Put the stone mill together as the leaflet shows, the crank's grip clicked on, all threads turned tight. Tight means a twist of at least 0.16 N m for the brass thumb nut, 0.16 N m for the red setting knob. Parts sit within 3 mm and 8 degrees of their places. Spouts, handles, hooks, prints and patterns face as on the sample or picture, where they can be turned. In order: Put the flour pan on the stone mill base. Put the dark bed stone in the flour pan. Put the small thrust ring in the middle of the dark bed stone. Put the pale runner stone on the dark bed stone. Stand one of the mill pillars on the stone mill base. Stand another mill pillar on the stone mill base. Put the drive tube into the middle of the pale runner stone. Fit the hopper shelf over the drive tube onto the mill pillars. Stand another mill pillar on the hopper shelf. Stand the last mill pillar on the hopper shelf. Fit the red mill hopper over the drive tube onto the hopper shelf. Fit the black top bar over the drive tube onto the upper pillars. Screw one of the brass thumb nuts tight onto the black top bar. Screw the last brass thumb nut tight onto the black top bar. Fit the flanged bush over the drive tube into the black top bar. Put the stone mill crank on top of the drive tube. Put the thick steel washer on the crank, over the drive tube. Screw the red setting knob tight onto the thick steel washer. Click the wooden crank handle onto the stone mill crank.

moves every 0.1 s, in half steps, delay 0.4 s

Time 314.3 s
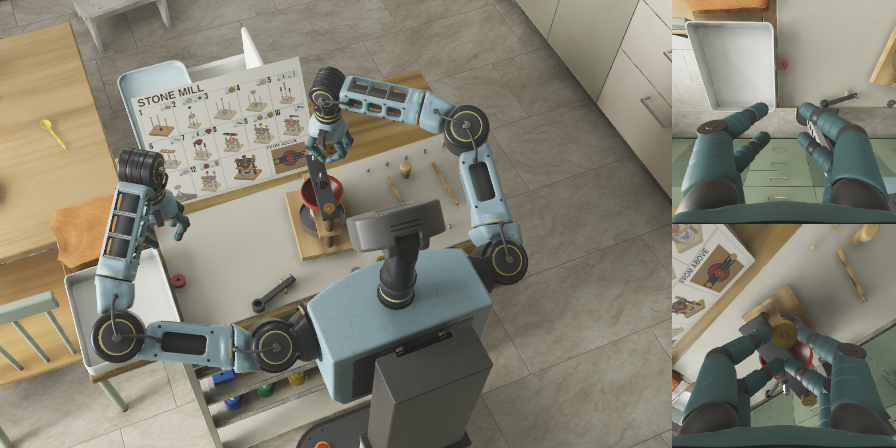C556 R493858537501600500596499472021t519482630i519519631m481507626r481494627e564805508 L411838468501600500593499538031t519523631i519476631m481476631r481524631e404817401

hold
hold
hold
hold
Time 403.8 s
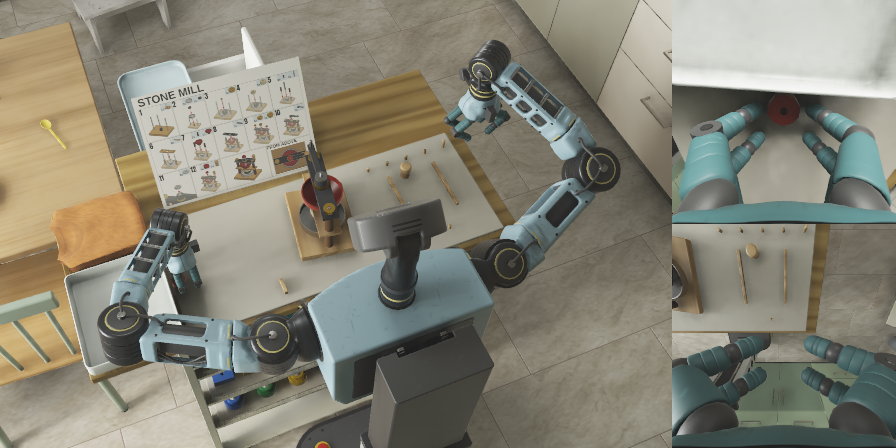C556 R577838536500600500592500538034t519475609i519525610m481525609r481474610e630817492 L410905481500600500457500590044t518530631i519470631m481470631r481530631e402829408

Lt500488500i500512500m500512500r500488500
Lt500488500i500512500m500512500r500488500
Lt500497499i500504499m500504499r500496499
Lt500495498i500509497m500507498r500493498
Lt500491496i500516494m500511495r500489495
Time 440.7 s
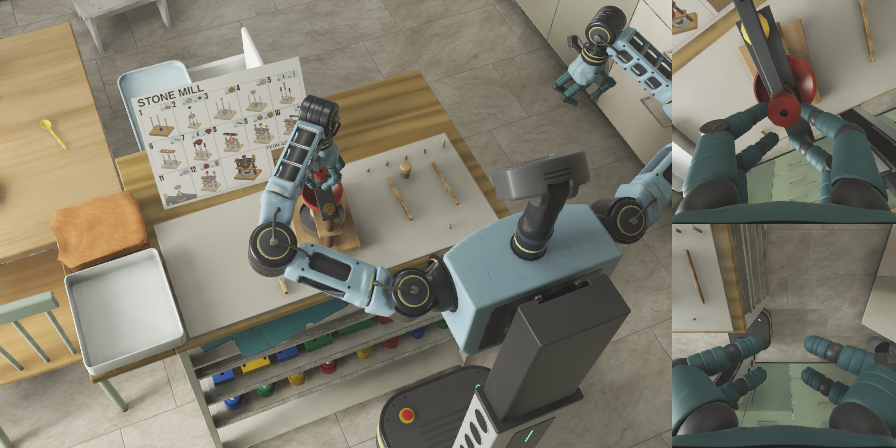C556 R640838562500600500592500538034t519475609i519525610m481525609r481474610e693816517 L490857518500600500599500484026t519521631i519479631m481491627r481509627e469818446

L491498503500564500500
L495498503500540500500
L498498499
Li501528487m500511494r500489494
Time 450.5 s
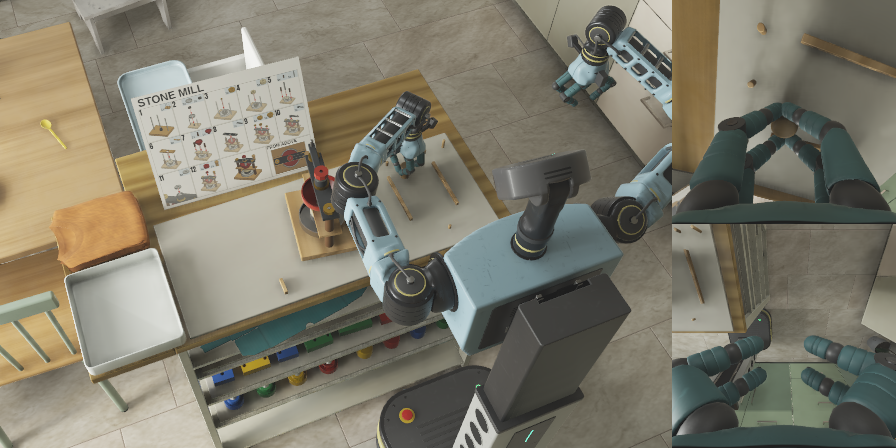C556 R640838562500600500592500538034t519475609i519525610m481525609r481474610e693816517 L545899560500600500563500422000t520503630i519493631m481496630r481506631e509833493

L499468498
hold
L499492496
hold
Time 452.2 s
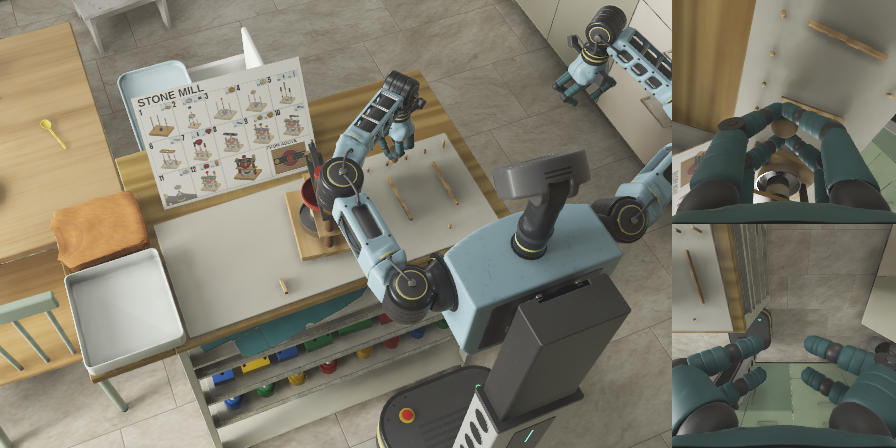C556 R640838562500600500592500538034t519475609i519525610m481525609r481474610e693816517 L532875557500600501569501427000t520503629i519493631m481496630r481506631e499822487

L400390470500482500500
L400394470500482500500
L395412466498482501500
L395436466498484501500
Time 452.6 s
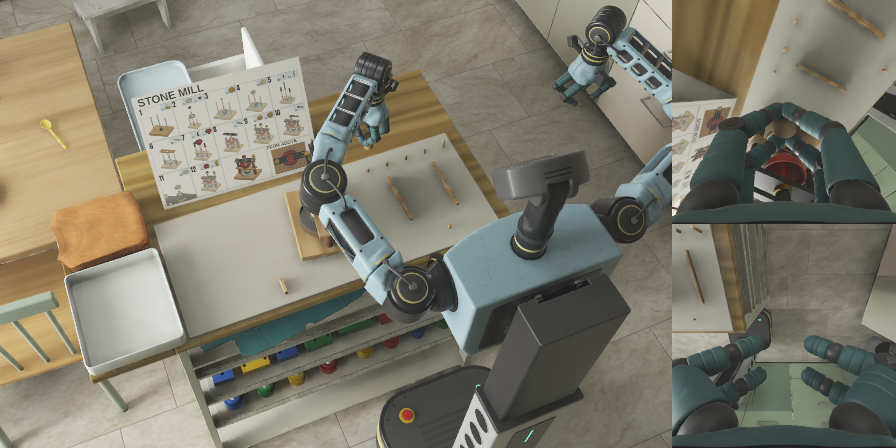C556 R640838562500600500592500538034t519475609i519525610m481525609r481474610e693816517 L517859553500600501574500433000t520503629i519493631m481496630r481506631e493817481

L397472467498484501500
L404502471499486502500
L424516475499490502500
L447518482499494502500
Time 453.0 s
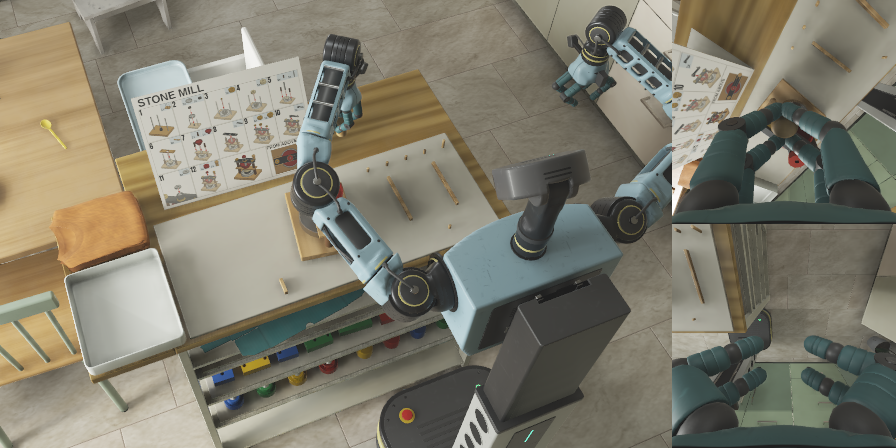C556 R640838562500600500592500538034t519475609i519525610m481525609r481474610e693816517 L498841547500600500582500442000t520503629i519493631m481496630r481506631e488809474

L472512489
L489506495500498500500
hold
hold
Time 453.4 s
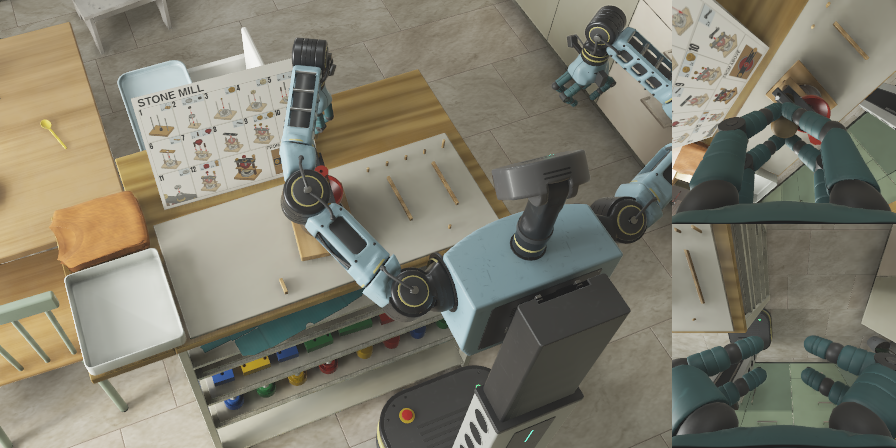C556 R640838562500600500592500538034t519475609i519525610m481525609r481474610e693816517 L484842543500600500585500448000t520503629i519493631m481496630r481506631e484810470

hold
hold
hold
hold
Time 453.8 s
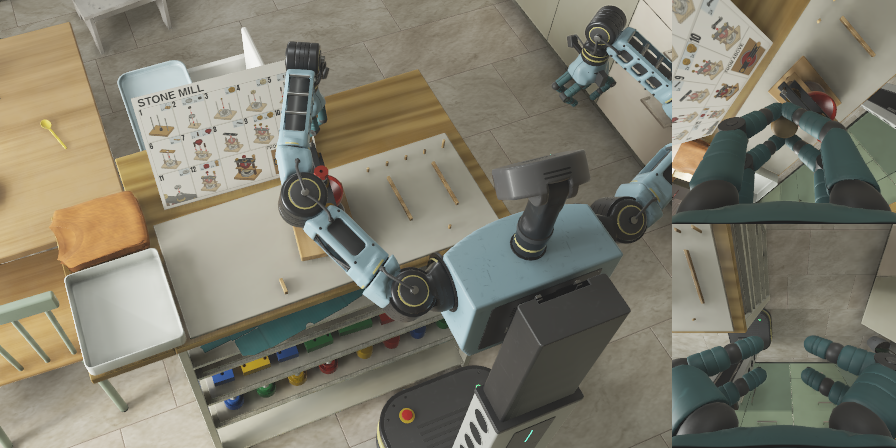C556 R640838562500600500592500538034t519475609i519525610m481525609r481474610e693816517 L482842543500600500586500449000t520503629i519493631m481496630r481506631e483811470

hold
L503500497
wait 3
L502502501
L503504505
L507510511
L510516516
L510520516
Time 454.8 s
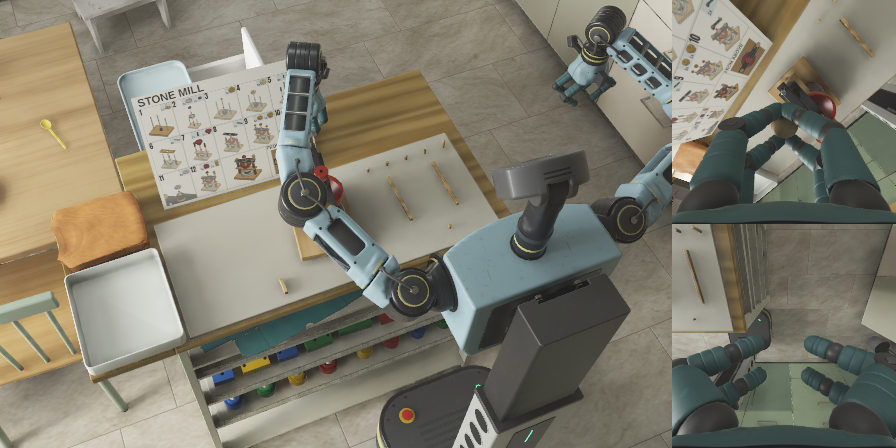C556 R640838562500600500592500538034t519475609i519525610m481525609r481474610e693816517 L483843543500600500586500449000t520503629i519493631m481496630r481506631e483811470

L509522513
L504522507
L502520501
L501518498e499504498
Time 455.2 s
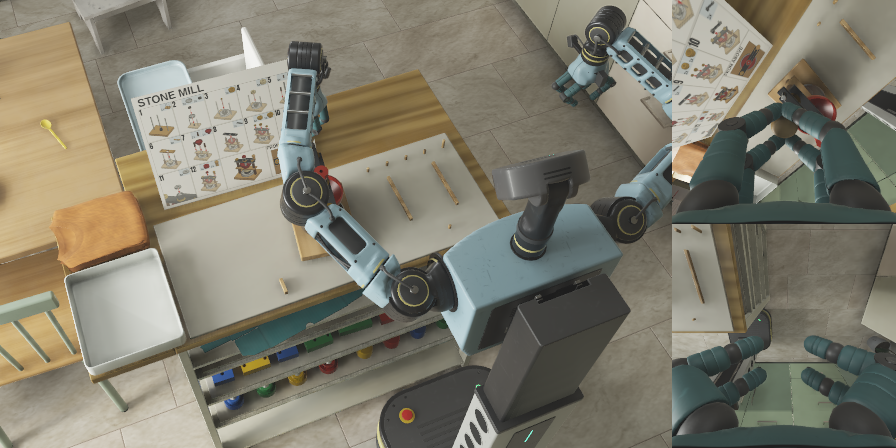C556 R640838562500600500592500538034t519475609i519525610m481525609r481474610e693816517 L484845545500600500586500449000t520503629i519493631m481496630r481506631e485812472

L499516496e499500498
L499516496
L499516498
L499516498
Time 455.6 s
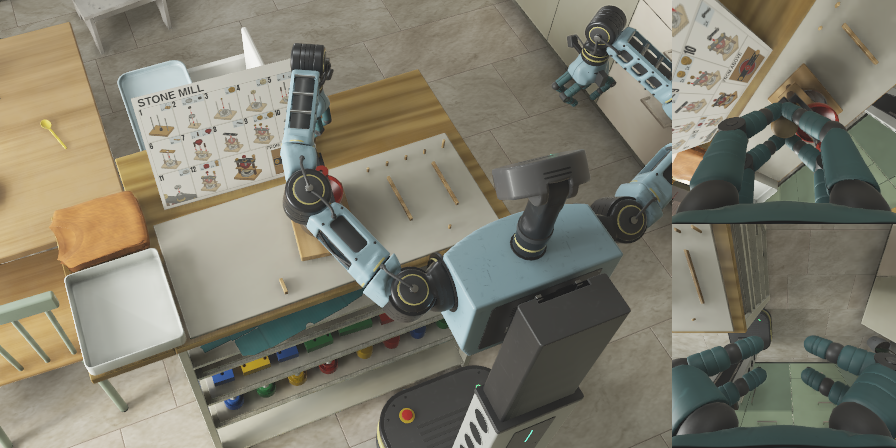C556 R640838562500600500592500538034t519475609i519525610m481525609r481474610e693816517 L485848547500600500586500449000t520503629i519493631m481496630r481506631e485813473

L499514498
L499510496
L501506496
hold
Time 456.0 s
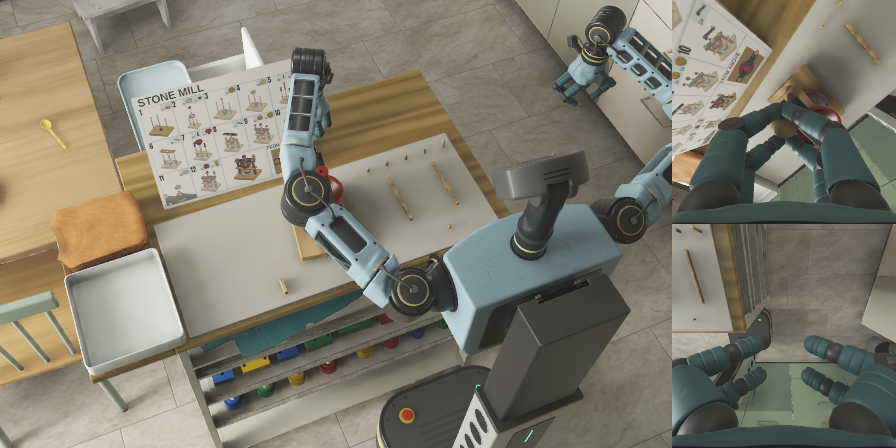C556 R640838562500600500592500538034t519475609i519525610m481525609r481474610e693816517 L485852547500600500586500449000t520503629i519493631m481496630r481506631e484814472

hold
hold
L499504496t499479487i500535474m500531477r500466475
L499506496t499474481i500542463m500538466r500459464
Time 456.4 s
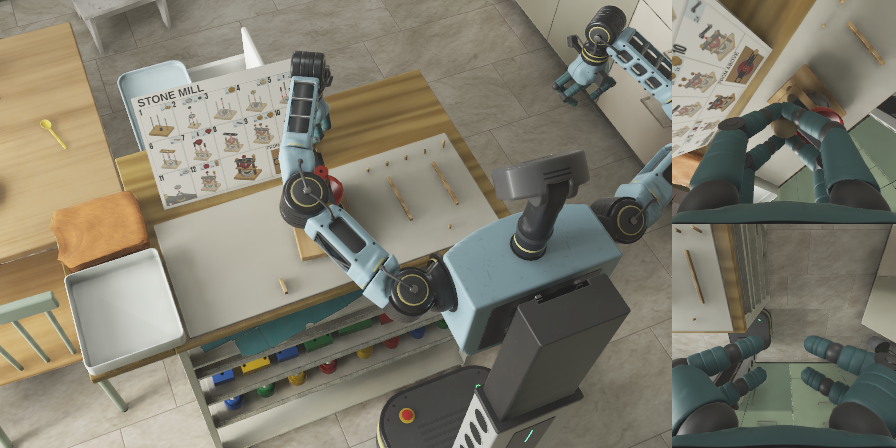C556 R640838562500600500592500538034t519475609i519525610m481525609r481474610e693816517 L485853547500600500586500449000t520503629i519493631m481496630r481506631e484814472

L499510496t499473480i500543461m500539464r500458462
L499514496
L499518496
L499520498m500539464
L499522496
L497524495
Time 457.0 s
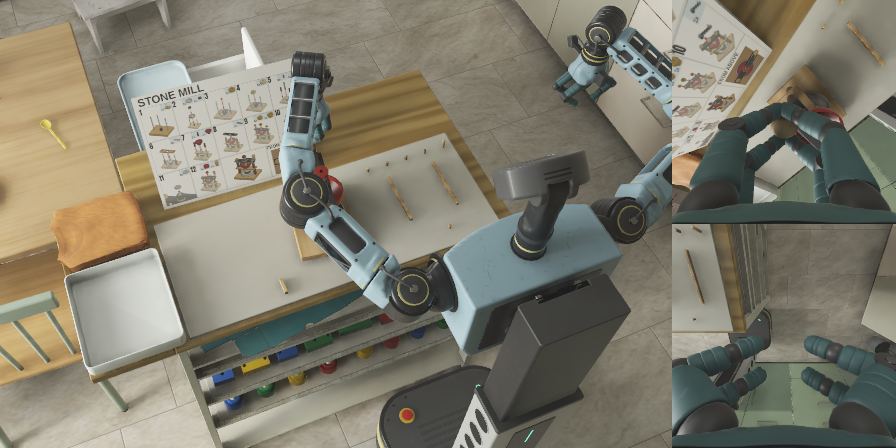C556 R641838562500600500592500538034t519475609i519525610m481525609r481474610e693816517 L485854547500600500586500449000t520502629i519493631m481496630r481506630e484814472

L497524495
L497524495
hold
L497524495
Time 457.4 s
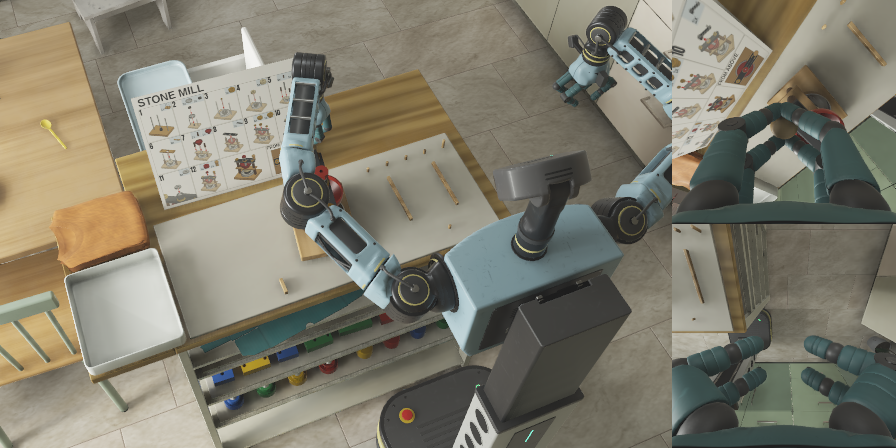C556 R641838562500600500592500538034t519475609i519525610m481525609r481474610e693816517 L485854547500600500586501449000t520502628i519493631m481496630r481505630e484815472

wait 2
L497522495
L497518495
L497512495
L497504495
L497496495
L497488495
L499484496
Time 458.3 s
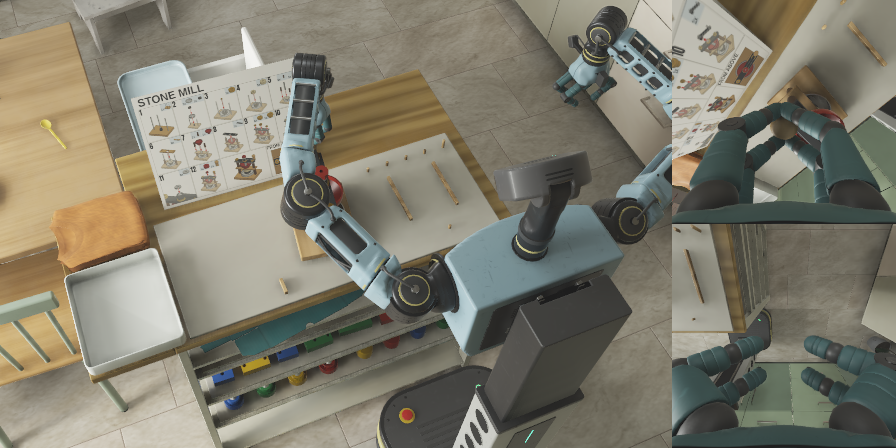C556 R641838562500600500592500538034t519475609i519525610m481525609r481474610e693816518 L485854547500600501586501449000t520502628i519493631m481496629r481505630e484815472

L499482496
L501484496
L501488496
hold
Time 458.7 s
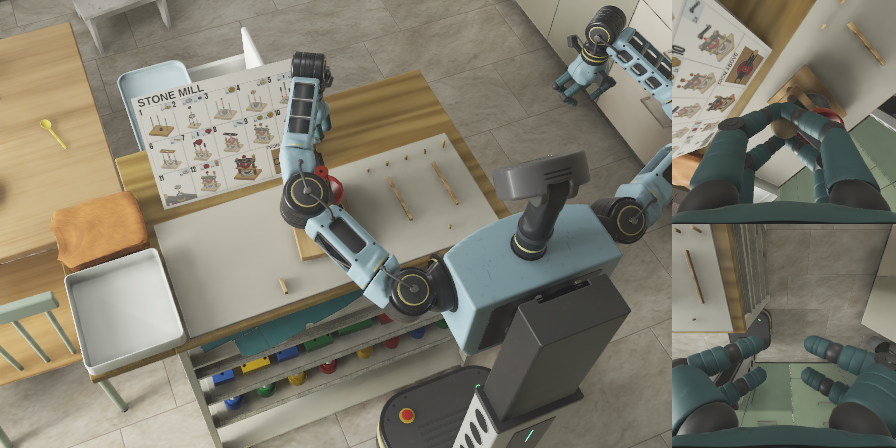C556 R640838563500600500592500538034t519475609i519525610m481525609r481474610e693816518 L485854547500600500586500449000t520502628i519493631m481497629r481506630e484815472

hold
hold
L499500498
L499502498500498500500
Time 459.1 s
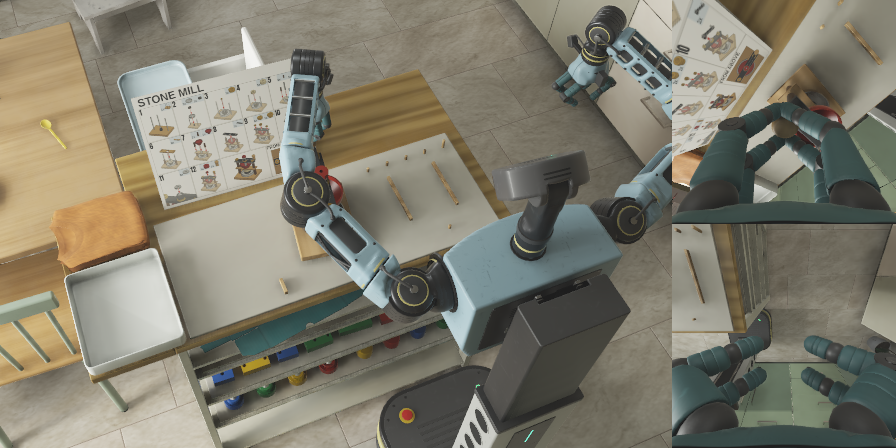C556 R640838562500600500592500538034t519475609i519525610m481525609r481474610e693816517 L485851547500600500586500449000t520502628i519493631m481497629r481506630e484813472

L497504497
L497508497500496500500
L495510496500494500500
L495510496
L497508495500496500500
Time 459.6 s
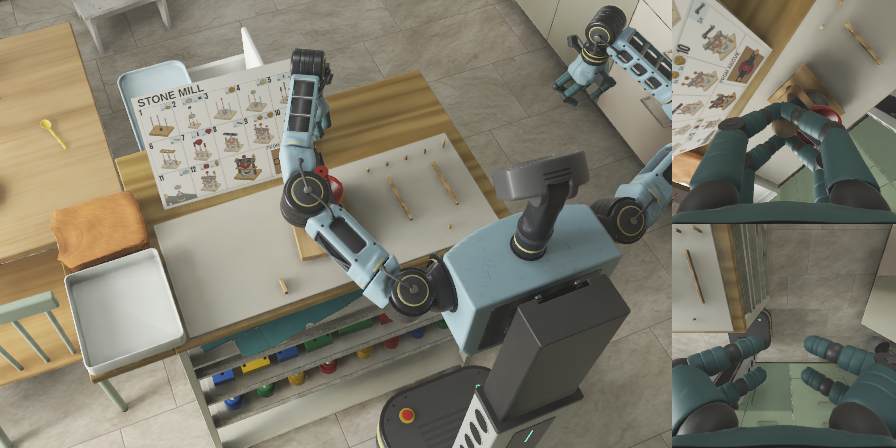C556 R640838562500600500592500538034t519475609i519525610m481525609r481474610e693816517 L485851547500600500586500449000t520502628i519493631m481497629r481506630e484814472

L499506496
L499504496
hold
hold
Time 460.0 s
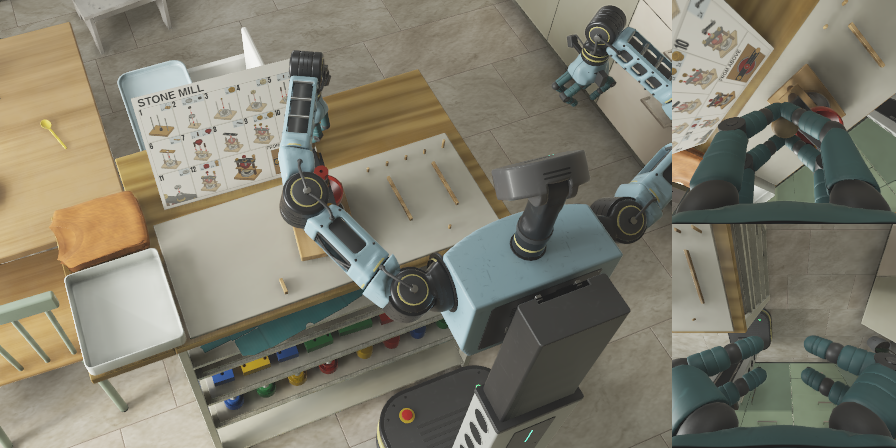C556 R640838562500600500592500538034t519475609i519525610m481525609r481474610e693816517 L484853547500600500587500451000t520502628i519493631m481497630r481505630e484814472

Lt499477484i500540466m500536469r500462468
Lt499492494i500523484m500519487r500479486
Lt499511501i500497497m500494499r500504498
Lt499518503i500487500m500484502r500514501
Lt499516503m500485502
Lt499513502i500487502r500514502
Lt499505501i500494501r500507501
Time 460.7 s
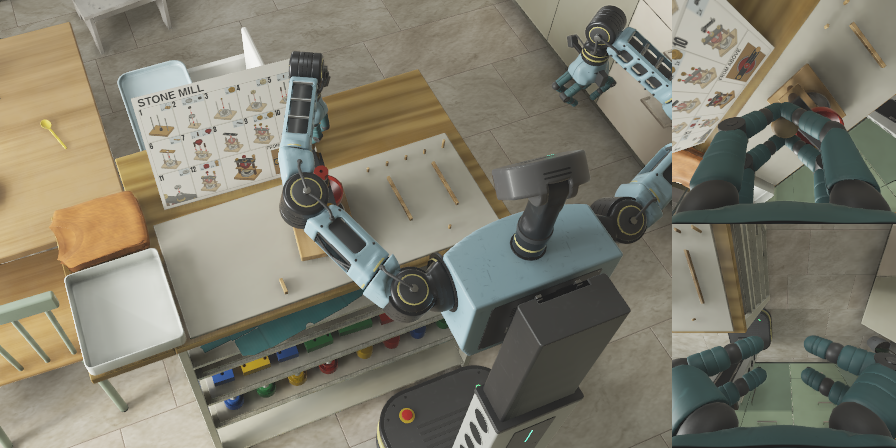C556 R640838562500600500592500538034t519475609i519525610m481525609r481474610e693816517 L484853547500600500588500452000t520503628i519493631m481496629r481506630e484814472

Lt499501500r500503500
Lt500499500
Lm500499500r500499500
Lt500499500i500501500
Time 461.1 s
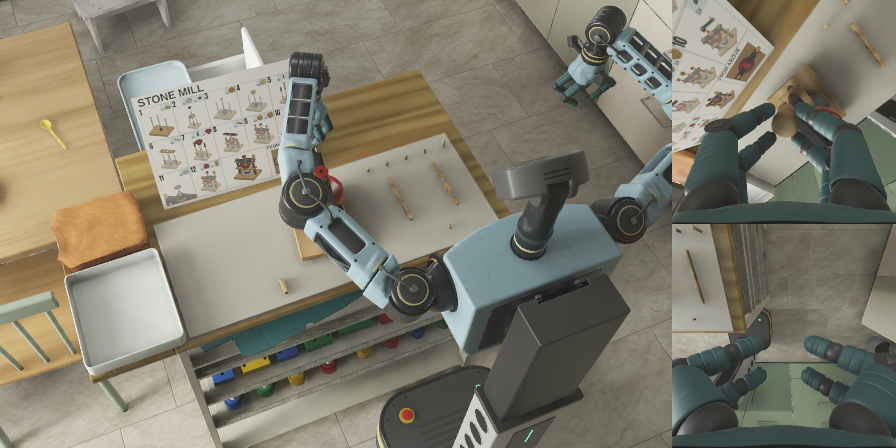C556 R640838562500600500592500538034t519475609i519525610m481525609r481474610e693816517 L484854547500600500588500452022t519520631i519482631m481482631r481518631e483815471

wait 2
L501494498
L501486496
L500472494
L498456487t500505500i500494500m500494500r500506500
L495442469t500513500i500487500m500487500r500513500
L491432447
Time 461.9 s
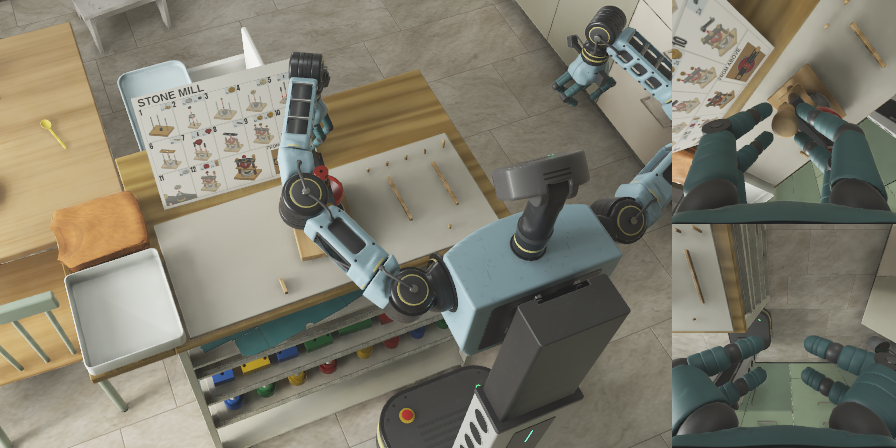C556 R640838562500600500592500538034t519475609i519525610m481525609r481474610e693816517 L484853547500600500588500452024t518520631i519480631m481480631r481520631e484814472

L486432416i500491500
L482438392e455474413
L479454383e455478401
L480466387e462478403
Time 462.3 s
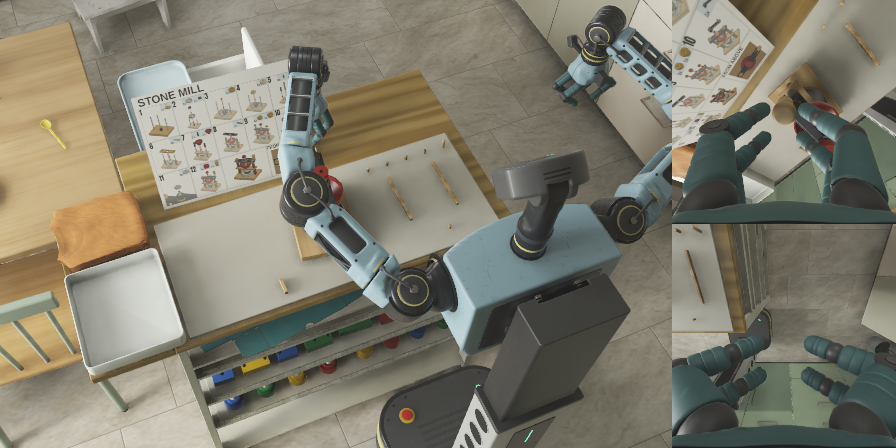C556 R640838562500600500592500538034t519475609i519525610m481525609r481474610e693816517 L483846544500600500588500452039t518528631i519473631m481473631r481527631e483811469

L485480412e474490425
L491488439
L497494468
hold
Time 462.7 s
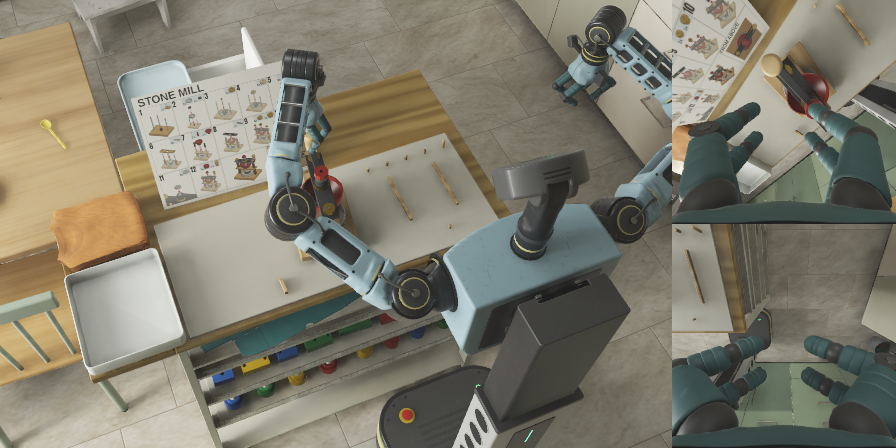C556 R640838562500600500592500538034t519475609i519525610m481525609r481474610e693816517 L480836527499600501588501452049t518533631i519467631m481467631r481533631e475807453

L500498494
hold
hold
hold
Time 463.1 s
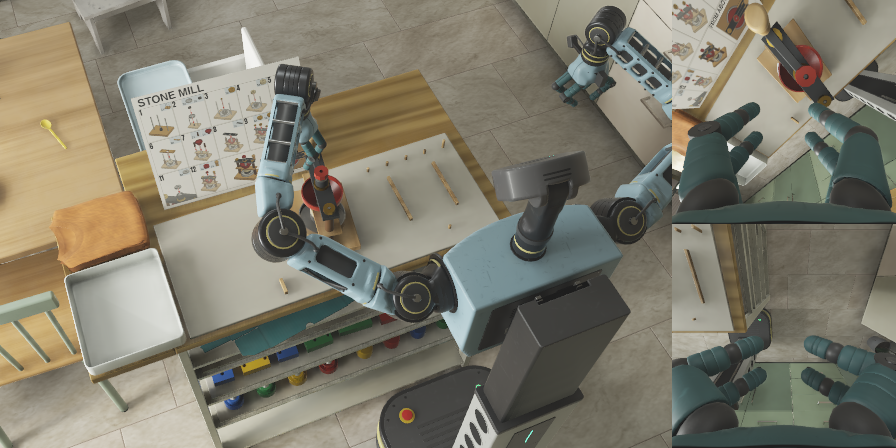C556 R640838562500600500592500538034t519475609i519525610m481525609r481474610e693816518 L479834517500600500588500452050t518533631i519467631m481467631r481533631e473807446

hold
hold
hold
hold
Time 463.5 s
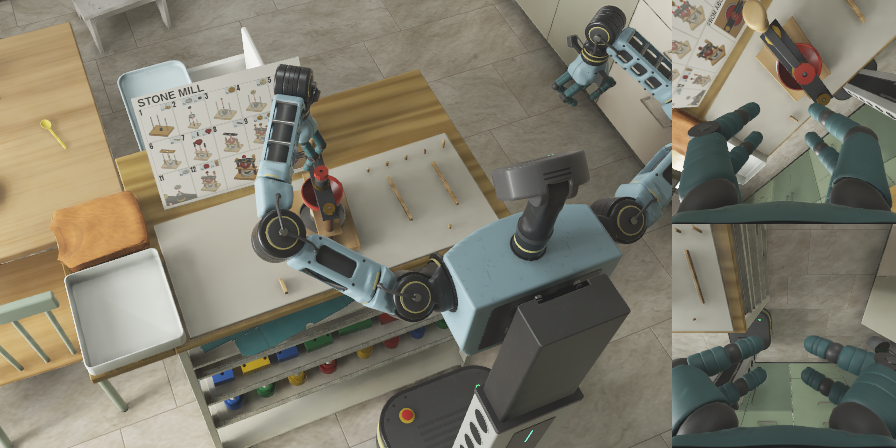C556 R640838562500600500592500538034t519475609i519525610m481525609r481474610e693816517 L479834517500600500588500452050t518533631i519467631m481467631r481533631e473807446

hold
hold
hold
hold
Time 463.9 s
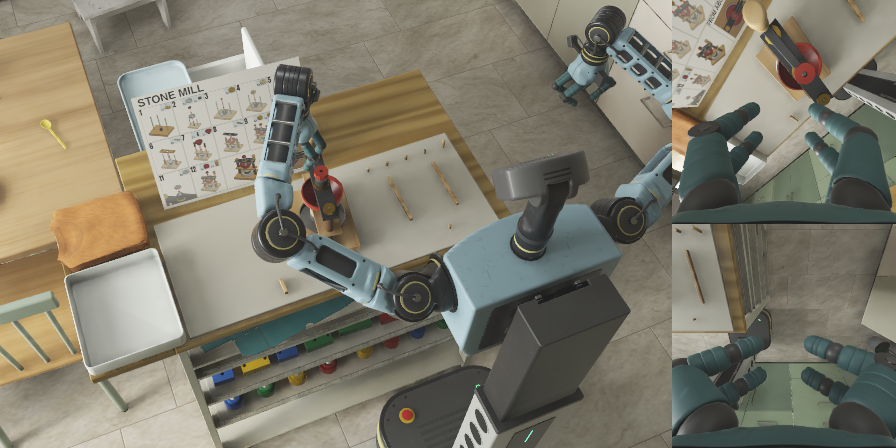C556 R640838562500600500592500538034t519475609i519525610m481525609r481474610e693816517 L479834517500600500588500452050t518533631i519467631m481467631r481533631e473807446

hold
hold
hold
hold
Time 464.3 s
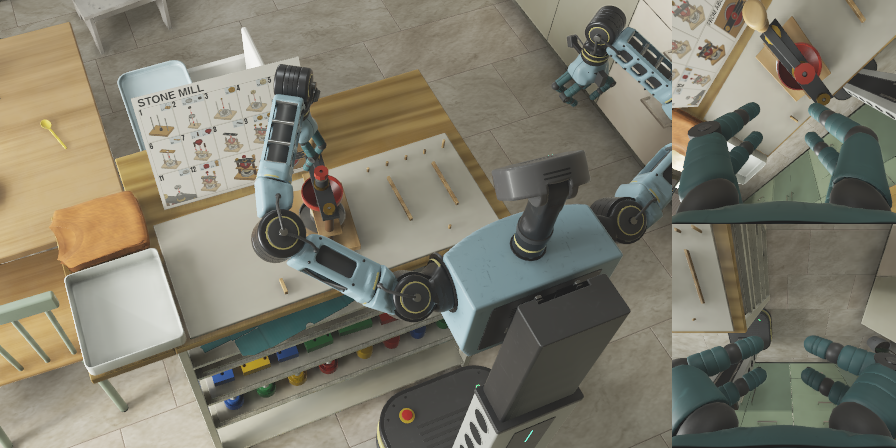C556 R640838562500600500592500538034t519475609i519525610m481525609r481474610e693816517 L479834517500600500588500452050t518533631i519467631m481467631r481533631e473807446

done
